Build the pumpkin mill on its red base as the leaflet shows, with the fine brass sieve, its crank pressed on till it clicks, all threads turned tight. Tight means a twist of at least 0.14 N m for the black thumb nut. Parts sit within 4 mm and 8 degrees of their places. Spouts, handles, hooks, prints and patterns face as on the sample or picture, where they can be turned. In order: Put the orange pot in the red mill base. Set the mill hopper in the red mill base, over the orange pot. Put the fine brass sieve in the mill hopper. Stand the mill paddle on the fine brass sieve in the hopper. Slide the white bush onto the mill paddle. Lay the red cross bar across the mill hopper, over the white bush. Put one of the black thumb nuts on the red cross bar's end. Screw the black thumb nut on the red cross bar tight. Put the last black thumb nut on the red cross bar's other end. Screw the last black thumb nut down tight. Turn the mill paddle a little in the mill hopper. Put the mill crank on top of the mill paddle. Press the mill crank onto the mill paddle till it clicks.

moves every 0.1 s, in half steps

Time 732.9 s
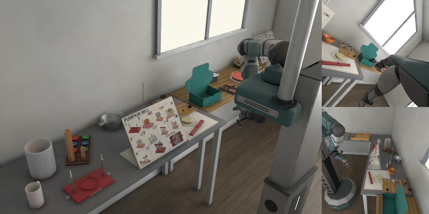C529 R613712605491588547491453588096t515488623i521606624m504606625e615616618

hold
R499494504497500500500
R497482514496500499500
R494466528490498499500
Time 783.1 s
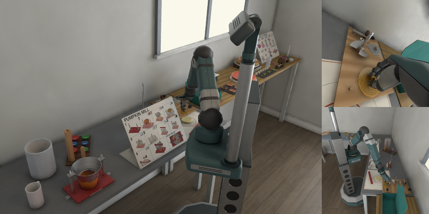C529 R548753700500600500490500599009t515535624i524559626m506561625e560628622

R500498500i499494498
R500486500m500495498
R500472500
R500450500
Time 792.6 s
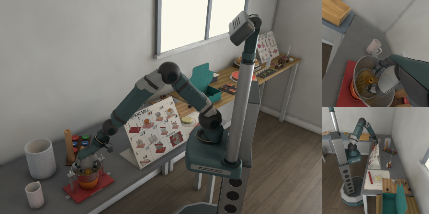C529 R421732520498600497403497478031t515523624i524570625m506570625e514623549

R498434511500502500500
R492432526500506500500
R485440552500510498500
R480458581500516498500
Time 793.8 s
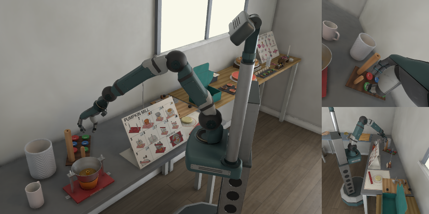C529 R414712572498600498401498512031t515523624i524570625m506570625e521616566

R509490616500520500500
R515490615500520500500
R520492612500520500500
R525492613502520500500
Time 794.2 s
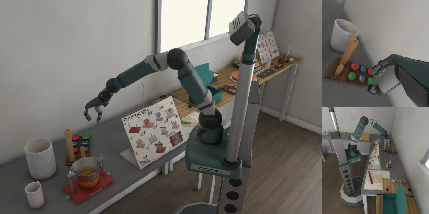C529 R417710595498600498404498527031t515523624i524570625m506570625e523616573

R529490613502520500500
R532490612500520500500
R536490611500520500500
R542492608500520500500
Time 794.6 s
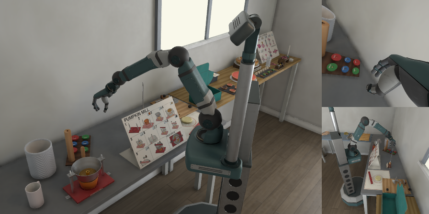C529 R423708616498600499408498540031t515523624i524570625m506570625e525616580

R546490606500520500500
R549490605502520500500
R553492602502520498500
R559492599500520498500
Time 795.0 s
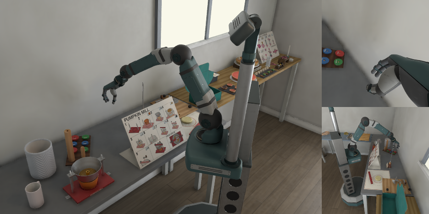C529 R434706641498600499416499555031t515523624i524570625m506570625e529616586

R562490596500520500500
R566490596502520500500
R570490593502520500500
R571492591500520498500
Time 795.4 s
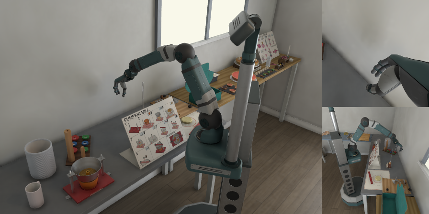C529 R447704661498600500426499567031t515523624i524570625m506570625e533615591

R575492586500520498500
R578492583500520500500
R584490580502520500500
R587490578502520500500
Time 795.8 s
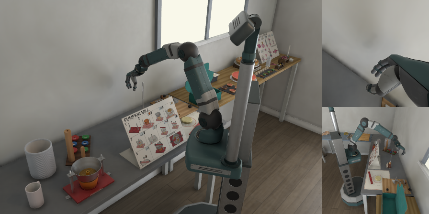C529 R464702678499600500437499577031t515523624i524570625m506570625e538615596

R588490573500520498500
R590492571500520498500
R593492566500520500500
R597492562500520500500
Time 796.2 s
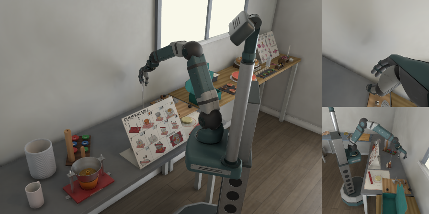C529 R482700693499600500449500586031t515523624i524570625m506570625e544615600

R598492559502520498500
R600494557502518498500
R603502553500520498500
R604514546500520500500
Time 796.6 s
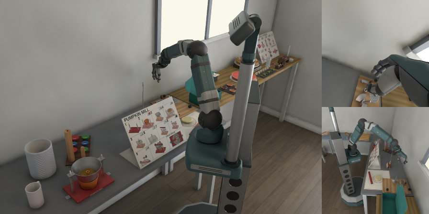C529 R503699705500600500463500593031t515523624i524570625m506570625e549616603

R597536539500518500500
R583560532500514498500
R561580523500510498500
R535590512502506500500
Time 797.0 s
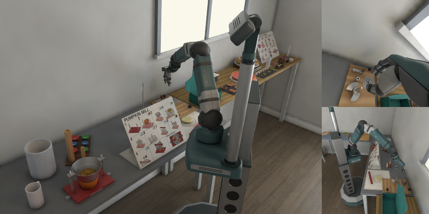C529 R520711712500600499473501596031t515523624i524570625m506570625e553619609

R517580505
R508558501
R502532502500500500500
R500512500
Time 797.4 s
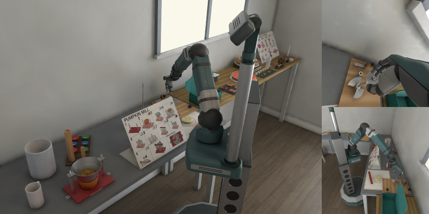C529 R522724713500600500474500597031t515523624i524570625m506570625e552623615

hold
hold
R500514500t500503500i500497500m500497500
R500528500
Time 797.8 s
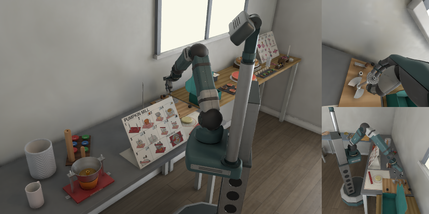C529 R522725712500600500474500597030t515524624i524569625m506570625e552623615

R500536500t500499500i500501500m501500500
R502536500t500508499i499496500m500496499
R502532498t500501500i500499500m500499500
R500524500t501509498i500495499m500495498
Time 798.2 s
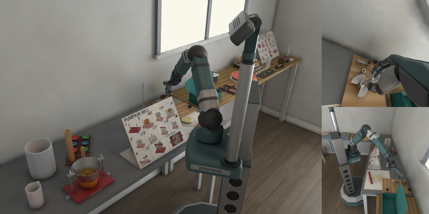C529 R523732712500600500474500597024t515528624i523567625m506567625e551626618

R500514500t500497501i500501500m500501501
Rt500498501
Ri500502501
hold
Rt500504500i500496500m500495500
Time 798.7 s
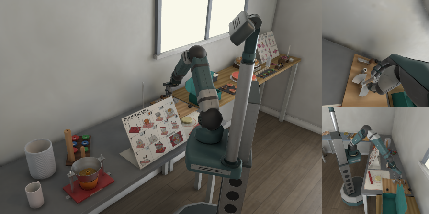C529 R523735712500600500474500597025t515527624i524567625m506567626e551627619

Rt500505500i500495500
Rt500505500i500495500m500494500
Rt500504500i500495500m500494500
Rt500504500i500495500m500494500
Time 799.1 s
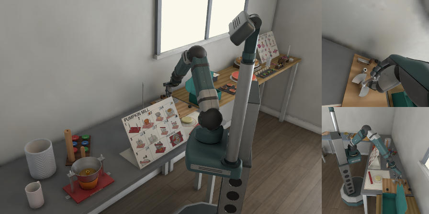C529 R523735712500600500474500597013t515532624i524561626m506560626e551627619

Rt500504500i500495500m500494500
Rt500504500i500495500m500494500
Rt500504500i500494500m500494500
Rt500504500i500494500
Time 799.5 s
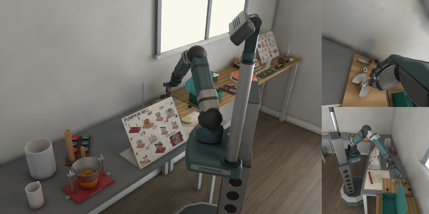C529 R523735712500600500474500597003t516536624i524555626m506553626e551627619

Rt500501500i500498500m500499499
Rt500505498i499498498m500498498
Rt500507497m500497497
Rt500508497i499497498m500495498
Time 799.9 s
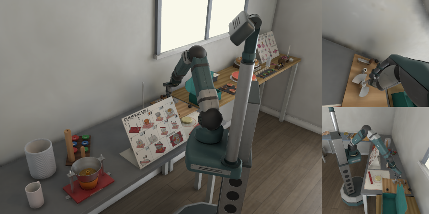C529 R523735712500600500474500597001t516537624i524554625m506552625e551627619

Rt500507498
R500498500
R500486500
R500472500
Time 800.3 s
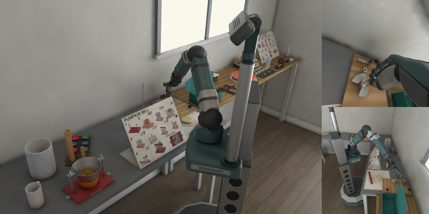C529 R523734712500600500474500597000t516538624i524554625m507551625e551626619

R500458498
R498446498
R487426496500498500500
R474410492500496500500
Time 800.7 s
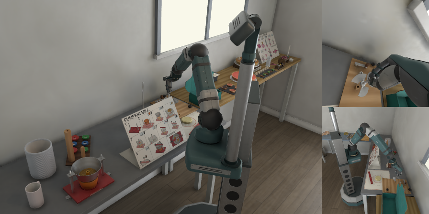C529 R522722712500600500474500596000t516538624i524554625m507552625e552622613

R452412482500490500500
R432426474500486500500
R417448466498484500500
R405466460498482500500
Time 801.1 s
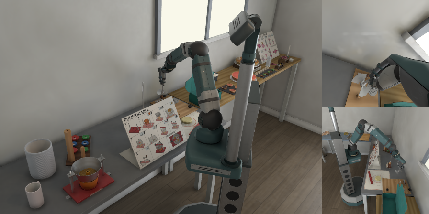C529 R508706707500600500465500594000t516538624i524554625m507552625e550617606

R400482455500480500500
R401492449500480500500
R403498444500480500500
R404498440500480500500
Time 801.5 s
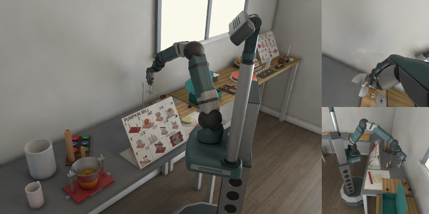C529 R488704697500600500451500587000t516538624i524554625m507552625e544616602

R405498436500480500500
R409496433500480500500
R412496429500480500500
R413496426500480502500
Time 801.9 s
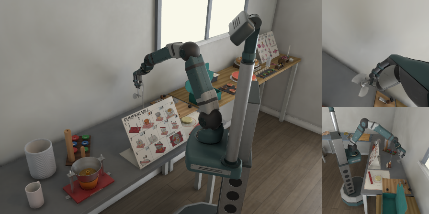C529 R471703685501600500440500580000t516538624i524554625m507552625e539616598

R417496424500480502500
R418496419498480500500
R422496417498480500500
R425498414500480500500
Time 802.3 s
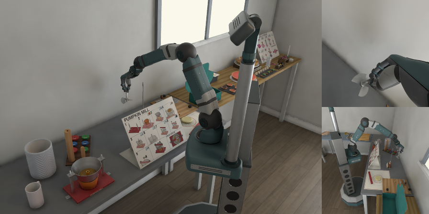C529 R452703666500600500427500569000t516538624i524554625m507552625e534616593

R431496411500480502500
R433496409500480500500
R436496406498480500500
R438498404498480500500
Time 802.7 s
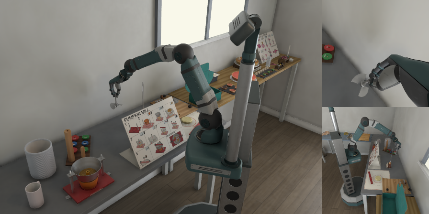C529 R438702647500600500418500557000t516538624i524554625m507552625e531615587

R444498402500480500500
R447496400500480500500
R451496397500480502500
R457496396500480502500
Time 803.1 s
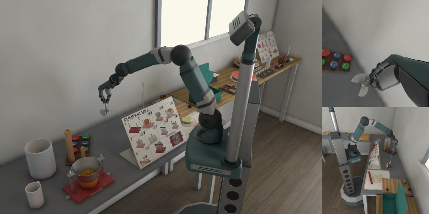C529 R428701629500600500411500545000t516538624i524554625m507552625e528615581

R461498395498480500500
R464498393498480500500
R468496390498480500500
R472496389500480500500
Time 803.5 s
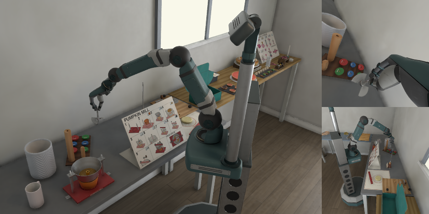C529 R419701604500600500404500529000t516538624i524554625m507552625e526615575

R476496390500480500500
R480496390500480500500t501507498
R486496389500480500500
R490498386498480500500
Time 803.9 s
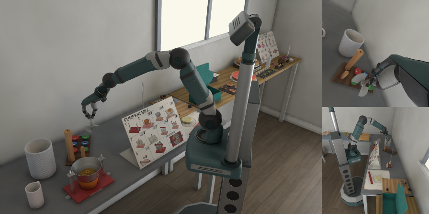C529 R415700581500600500401500514000t516538624i524554625m507551625e525614569

R493498385498480500500
R498496387500480500500
R502496388500480500500
R506498387500480500500
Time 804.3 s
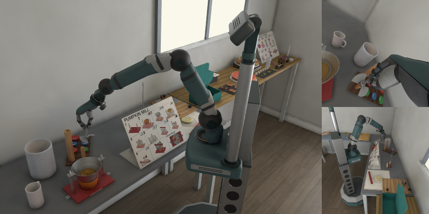C529 R414700557500600500400500499000t516538624i524554625m507551625e525614562

R512500386500480500500
R516502387500480500500
R521512391500480500500
R522526396500482500500i500497500
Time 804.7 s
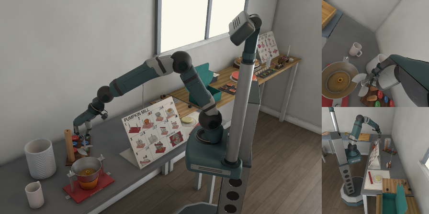C529 R417701534500600500401500483000t516538624i524554625m507551625e526614556

R519546413498484500500
R517560436500488500500
R512554463
R505538483498498500500
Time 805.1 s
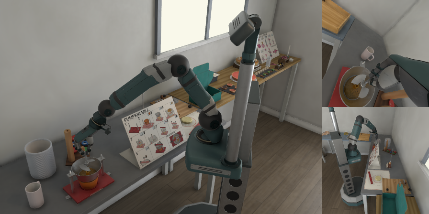C529 R420712521500600500403500474000t516539624i525554626m507551625e522616551

R503520493
hold
hold
hold
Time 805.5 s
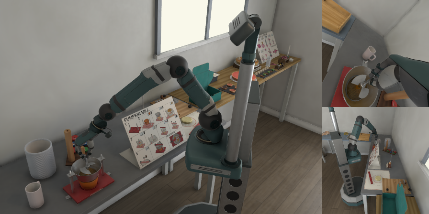C529 R421714520500600500403500474000t516539624i525554626m507551625e521617550

hold
R503500504497502505500
R503502506496504509500
R503504506494504509500
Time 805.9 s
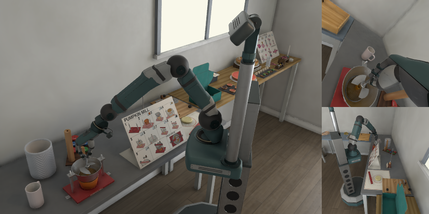C529 R421714520496600498403496476000t516539624i525554626m507551625e522616551

R503504504494504509500
hold
hold
R500500500500500500500
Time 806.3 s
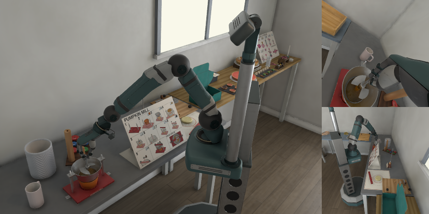C529 R421715520492600496403491478000t516539624i525554626m507551625e523616551

hold
R500500500
R498506500498502500500
R498512500i499496498m499498499
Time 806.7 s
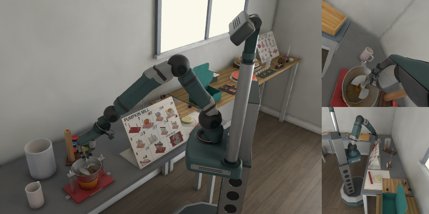C529 R421716520492600495403491479000t516539624i525554626m507551625e523616551

R500516500498502500500
R500516500
R500516500t499505499m500497499
R500514500t499503499i499497499
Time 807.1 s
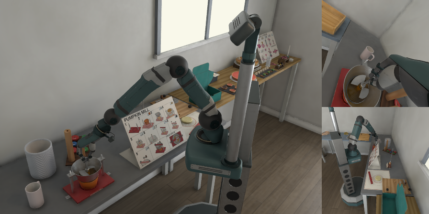C529 R421719520492600494403491479000t516539624i525554625m506551625e521617551

Rm500498499
Rt500504499
hold
hold
Rt500502500i499499500m500499500
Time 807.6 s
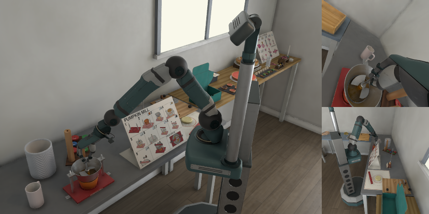C529 R421720520492600494403491479000t515538624i524554625m506551625e521617551

Rt500499500i500499500m500499500
Rt500498500i500502500m500502500
Rt500496500i500504500m500504500
Rt500489499i501511499m500515500
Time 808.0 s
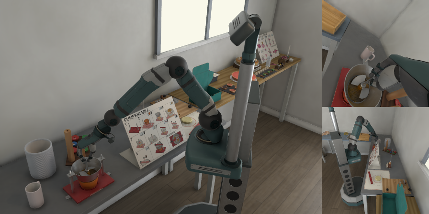C529 R421720520492600494403491479002t515536624i525556626m506552625e521617551

Rt500488500i500515499m500519499
Rt500492500i499515499m500519499
Ri499506500m500508500
Ri499500500m500500501
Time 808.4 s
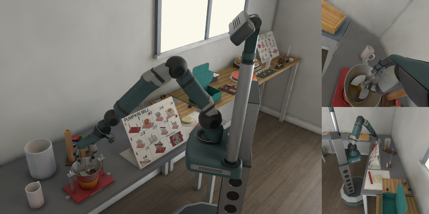C529 R421720520492600494403491479030t515526624i524571625m506571624e521617551

Ri500497501m500496501
R500492500i500497500
R500476500
R499456506i500499500
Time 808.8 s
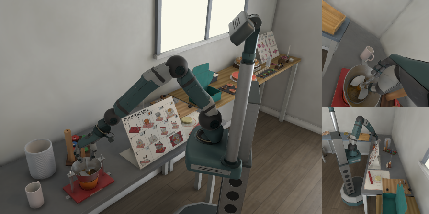C529 R421719520492600494403491479027t515526624i524568625m506568625e522617551

R495442517500502500500
R485444543500508500500
R477460575500514500500
R471478599500518500500
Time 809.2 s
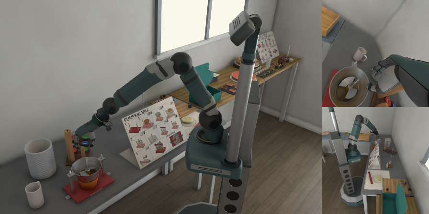C529 R418707529491599495402491485027t515526624i524568625m506568625e526614555

R471490609500520500500
R476498612502520500500
R480500613502520500500
R486500616500520500500
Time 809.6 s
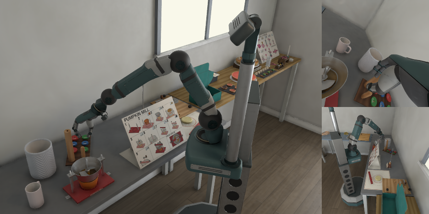C529 R413706552491600497400491500027t515526624i524568625m506568625e524615561

R490502616500520500500
R495502617502520500500
R499502616502520500500
R505502617502520500500
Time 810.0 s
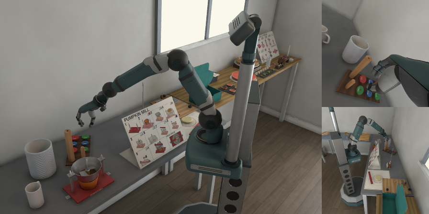C529 R411706574491600498401491513027t515526624i524568625m506568625e523615568

R509502616502520500500
R513500616500520500500
R517500615500520498500
R521500616502520498500
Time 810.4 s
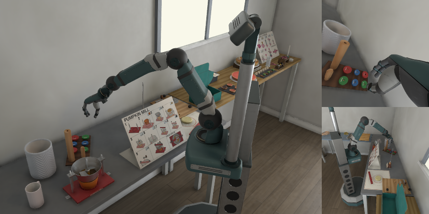C529 R414706601492600500405492530027t515526624i524568625m506568625e522616575

R525502615502520500500
R530502612502520500500
R534502610502520500500
R540502609502520500500
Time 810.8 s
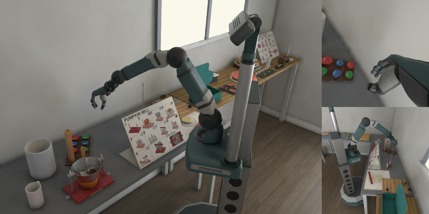C529 R419707624492600501410492544027t515526624i524568625m506568625e523618582

R544502608502520500500
R548500607502520498500
R549502605500520498500
R553502602500520500500
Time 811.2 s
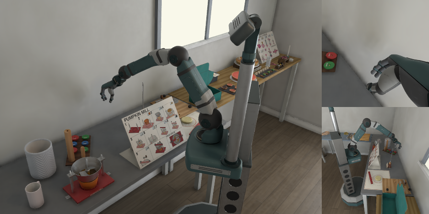C529 R429707647493600502418493557027t515526624i524568625m506568625e525619589

R559502599502518500500
R563500598502518500500
R566500596500518500500
R570502593500520498500
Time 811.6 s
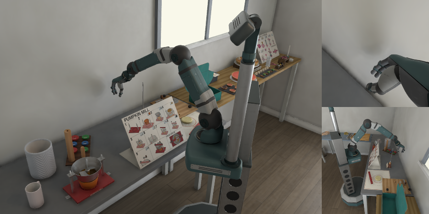C529 R442707667494600504427493568027t515526624i524568625m506568625e529620596

R573502590500518498500
R575502588502518500500
R578500583502518500500
R582500581500520500500
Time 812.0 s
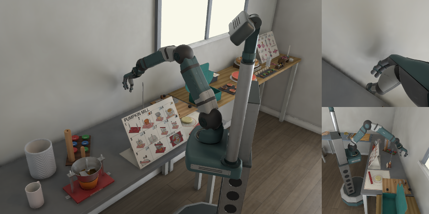C529 R457708686495600504437493577027t515526624i524568625m506568625e533621602

R586502580500520498500
R589502575500518498500
R590502571500518498500
R594502568502518500500
